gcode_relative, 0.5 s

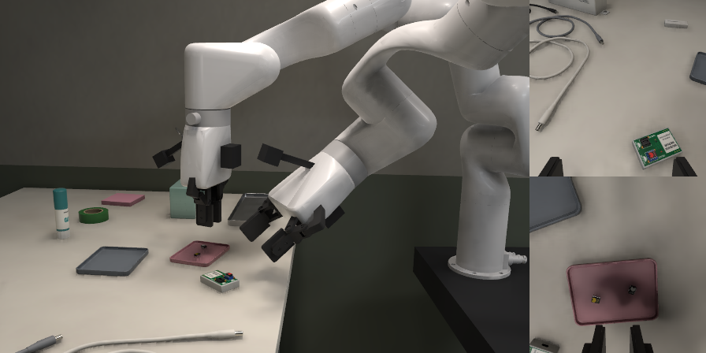R 617 -136 85, 1 -1 -100, -42 -91 0, 19. L 520 15 87, 73 30 -61, 39 -92 1, 79. Camera 513 770 347, 1 -98 -22, -100 -1 0

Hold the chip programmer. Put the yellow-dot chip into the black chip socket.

T1 G91 G1 X20.5 Y15.7 Z-20.2 A0.2 B0.9 C-15.3 S19.0
T2 G91 G1 X22.3 Y-42.8 Z-25.0 A4.9 B-9.8 C14.5 S78.9
